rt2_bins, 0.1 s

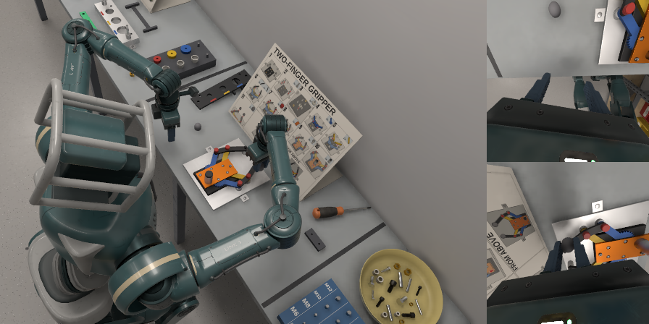R 516 -18 878, 0 1 -100, -100 1 0, 22. L 325 226 906, 0 0 -100, -26 -97 0, 65. Base. Camera -41 -488 1995, 39 38 -84, 82 -55 13

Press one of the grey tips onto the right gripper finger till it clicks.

0 131 135 126 128 128 128 255 128 128 128 128 128 128 104 128 128 128
